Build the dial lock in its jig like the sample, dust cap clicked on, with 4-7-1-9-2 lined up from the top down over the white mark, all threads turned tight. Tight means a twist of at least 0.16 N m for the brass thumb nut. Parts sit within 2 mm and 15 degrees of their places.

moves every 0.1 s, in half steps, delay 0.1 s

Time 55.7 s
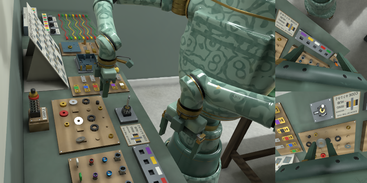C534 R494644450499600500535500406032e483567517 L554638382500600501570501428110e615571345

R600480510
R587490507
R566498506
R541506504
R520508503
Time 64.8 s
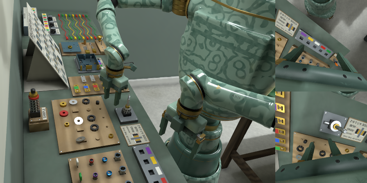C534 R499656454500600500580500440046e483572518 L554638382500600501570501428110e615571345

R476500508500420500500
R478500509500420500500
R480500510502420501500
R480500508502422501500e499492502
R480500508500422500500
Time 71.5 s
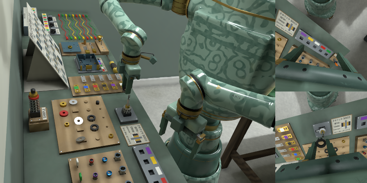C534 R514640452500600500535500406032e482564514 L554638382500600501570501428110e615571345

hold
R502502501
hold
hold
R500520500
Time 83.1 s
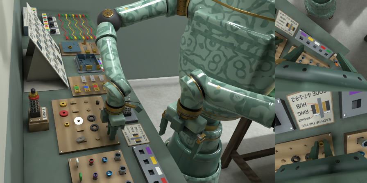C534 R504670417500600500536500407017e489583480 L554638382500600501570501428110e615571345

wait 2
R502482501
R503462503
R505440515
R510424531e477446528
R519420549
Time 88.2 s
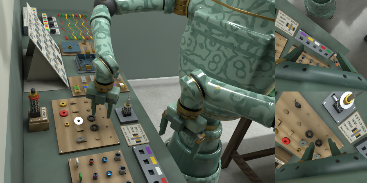C534 R491658430500600500600500490046e483575496 L554638382500600501570501428110e615571345

R484524484499488502500
R494514492
R499506497
R500502500
hold
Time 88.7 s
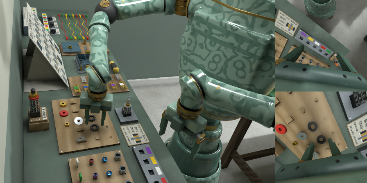C534 R487664425500600500600500505046e485578491 L554638382500600501570501428110e615571345

hold
hold
R502514501
R501530503
R501532503
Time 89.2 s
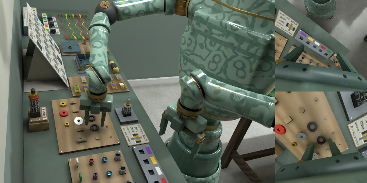C534 R487666425500600500600500505046e485579491 L554638382500600501570501428110e615571345

R502522501
R500510500
hold
hold
R502498501500500500460
R502498501500500500460
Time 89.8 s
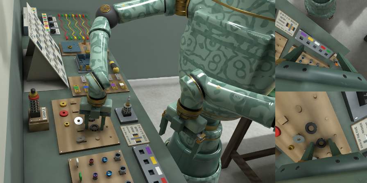C534 R487670425500600500600500505046e486582490 L554638382500600501570501428110e615571345

R500500500500500500465
hold
hold
hold
R501482503e495484502
R505462504500504500500e490472509
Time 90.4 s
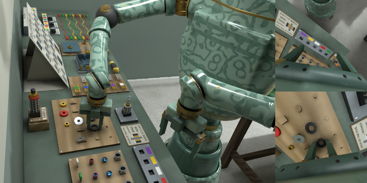C534 R487670426500600500600500505032e486582490 L554638382500600501570501428110e615571345

R513440511498524499500e485460520
R524430521500544500500
R532428528500562500500
R539436535501570498500
R544448539501574498500
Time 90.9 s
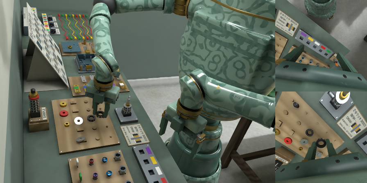C534 R493654430499600499596501471032e482572496 L554638382500600501570501428110e615571345

R546456539501574498500
R549460542500574500500
R554464546500574500500
R560466553500572500500
R564470559501564498500
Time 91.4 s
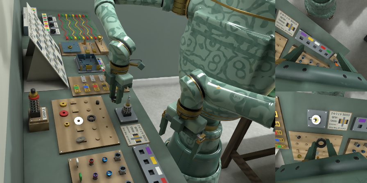C534 R505643441499600499557500418032e481564504 L554638382500600501570501428110e615571345

R558482552501542498500
R547494542503518499500
R529504525
R515508512
R505506504500500500500
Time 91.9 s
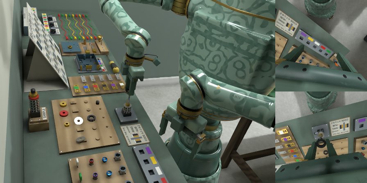C534 R517641452500600500535500406032e481562510 L554638382500600501570501428110e615571345

hold
hold
hold
R502518501
R502538501500498500500
R500554500
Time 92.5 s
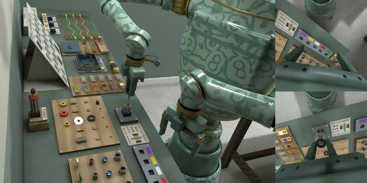C534 R517642452500600500535500406032e481563510 L554637382500600501570501428110e615571345

R499556502
R501544503
R502530501
R500520500
R500516500
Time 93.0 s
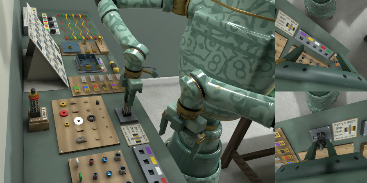C534 R517654452500600500536500407032e482570508 L554638382500600501570501428110e615571345

hold
R500502500500500500530
hold
hold
hold
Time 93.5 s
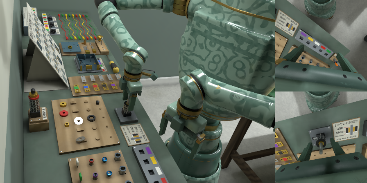C534 R517657452500600500536500407062e482572508 L554638382500600501570501428110e615571345

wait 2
R486494493
R465490484500498500500
R442488471501488498500
R431492461502474494485
R433494462506454489500
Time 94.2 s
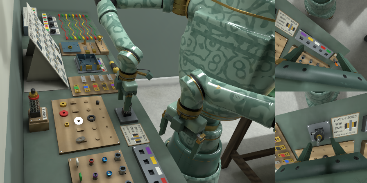C534 R510655448501600500539500408062e482570508 L554638382500600501570501428110e615571345

R445500468509436486500
R454500473512426485500
R459502477515424486500
R459504479517424489500
R458506481518424491500
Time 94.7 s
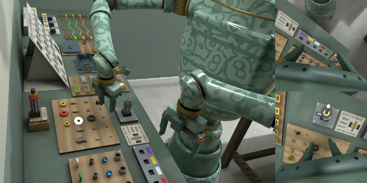C534 R496655440509599512582500442047e482570498 L554638382500600501570501428110e615571345

R456506480517424493500
R454506480518424498500
R448508478519424500500
R445512474518428502500
R442520473514444503500
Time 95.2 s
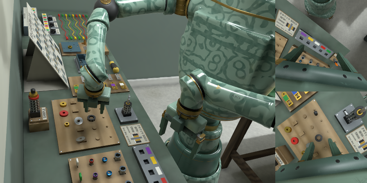C534 R484657435499595532600499507047e485574483 L554638382500600501570501428110e615571345

R445524476509464503500
R460522486503482503500
R477518494
R490512499
R497506501
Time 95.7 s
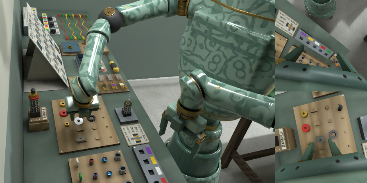C534 R472663430488592537593498535047e490580474 L554638382500600501570501428110e615571345

R500502500499500502500
hold
hold
hold
R499514508
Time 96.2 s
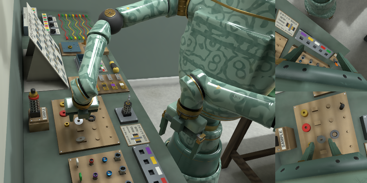C534 R472664430487592537593499535047e490580473 L554638382500600501570501428110e615571345

R497528514
R497530514
R497518509e503504497
R499508504e503500497
R500502500e501500498
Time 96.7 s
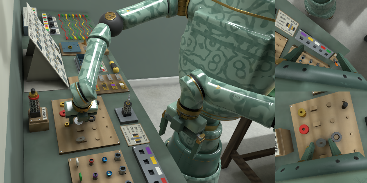C534 R471669432487592537594499535047e491583474 L554637382500600501570501428110e615571345

hold
R499498502500500500460
R499498502500500500460
R502498501500500500461
R502500501
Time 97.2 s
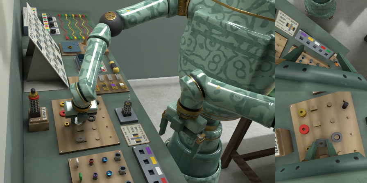C534 R471669432487592537593499535032e491583474 L554638382500600501570501428110e615571345

hold
hold
hold
R503480499
R507460498499504502500
R523442506494524500500
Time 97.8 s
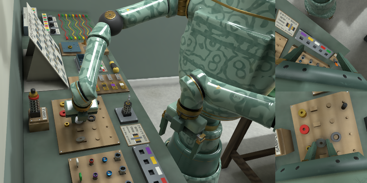C534 R471667432487592537594499535032e491582474 L554638382500600501570501428110e615571345

R542434515489546496500
R552436520484562497500
R559446525484570498500
R561456526481576500500
R560464523480578502500
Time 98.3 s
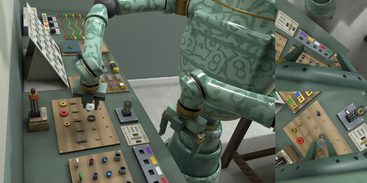C534 R483652436502596527599501489032e484571486 L554638382500600501570501428110e615571345

R560470523481576506500
R560472523484576509500
R561472526484576509500e495470556
R564474529485576512500
R573476534488574515500
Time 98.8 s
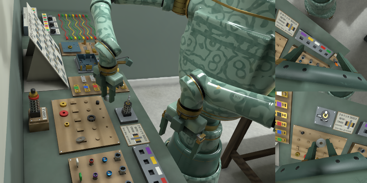C534 R498644443507600507569500428032e481563503 L554638382500600501570501428110e615571345

R578480538491568514500
R572488536495544509500
R560496529497518503500
R538504520500504500500
R518508510
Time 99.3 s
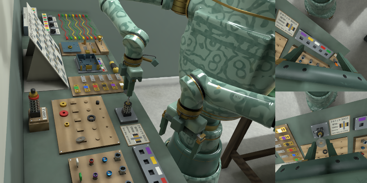C534 R516641451500600499536500407032e481560509 L554638382500600501570501428110e615571345

R507506505
hold
hold
R500500500
R500502500
R500512500
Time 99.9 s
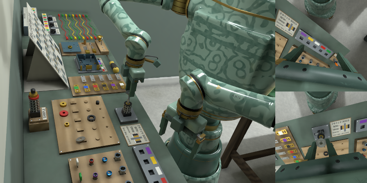C534 R517642452500600500536500407032e481561509 L554638382500600501570501428110e615571345

R500524500
R500540500
R502548501
R501544503
R499530502
